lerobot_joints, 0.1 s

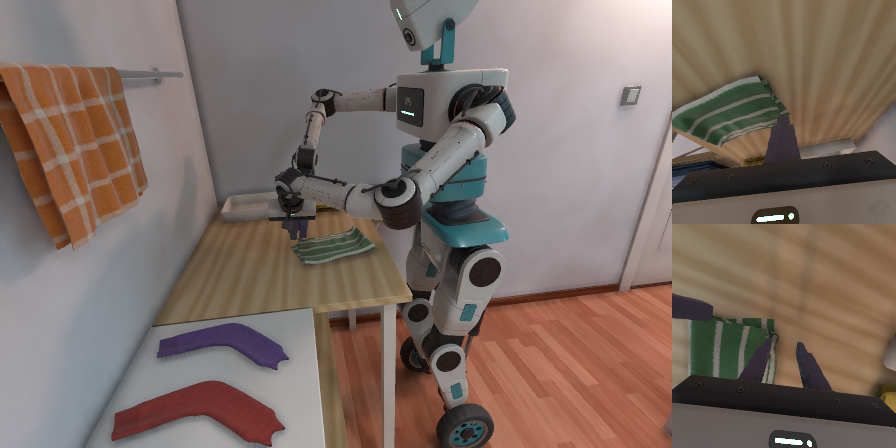R joints 92 26 -119 97 77 -62 -112, 479 -132 824, 15 -6 -99, 14 -99 8, 46. L joints 58 26 -68 82 84 -64 -49, 508 -11 867, 2 -58 -81, 100 -6 7, 0. Torso joints 399. Base. Camera 518 985 1322, -13 -91 -40, -98 17 -6
{"right_j1.pos": 92.0, "right_j2.pos": 25.7, "right_j3.pos": -119.4, "right_j4.pos": 97.3, "right_j5.pos": 77.3, "right_j6.pos": -62.5, "right_j7.pos": -111.8, "right_grip.pos": 36, "left_j1.pos": 58.1, "left_j2.pos": 25.8, "left_j3.pos": -68.4, "left_j4.pos": 82.3, "left_j5.pos": 84.1, "left_j6.pos": -64.3, "left_j7.pos": -48.9, "left_grip.pos": 0, "t1.pos": 398.5, "forward.pos": 0.0, "left.pos": 0.0, "turn_left.pos": 0.0}

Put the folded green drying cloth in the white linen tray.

{"right_j1.pos": 94.6, "right_j2.pos": 27.2, "right_j3.pos": -117.8, "right_j4.pos": 98.9, "right_j5.pos": 80.2, "right_j6.pos": -64.8, "right_j7.pos": -113.5, "right_grip.pos": 36, "left_j1.pos": 58.2, "left_j2.pos": 25.8, "left_j3.pos": -68.4, "left_j4.pos": 82.3, "left_j5.pos": 84.1, "left_j6.pos": -64.3, "left_j7.pos": -48.8, "left_grip.pos": 0, "t1.pos": 398.3, "forward.pos": 0.0, "left.pos": 0.0, "turn_left.pos": 0.0}
